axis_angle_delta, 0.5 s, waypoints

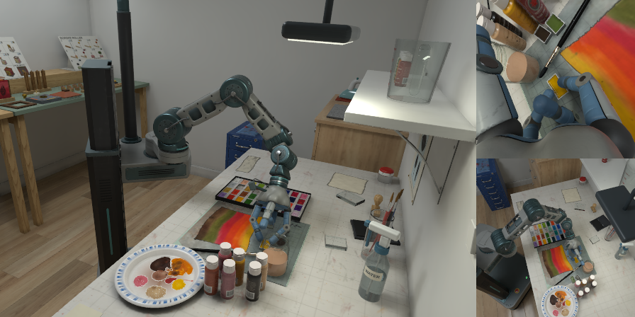R 308 -548 28, -38 -53 -76, 44 62 -65, 84, tips 0 -126 136, 18 0 158, 0 -23 98, -18 0 157. Base. Camera -73 -1317 629, 31 87 -38, 95 -31 6

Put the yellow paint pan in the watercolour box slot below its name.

position: 0.0 0.0 -0.2; gripper: 8.4; thumb: 0.0 0.1 -0.1; index: -0.6 0.0 0.0; middle: 0.0 0.0 0.0; ring: 0.6 0.0 0.0
base: 0.0 0.0 0.0
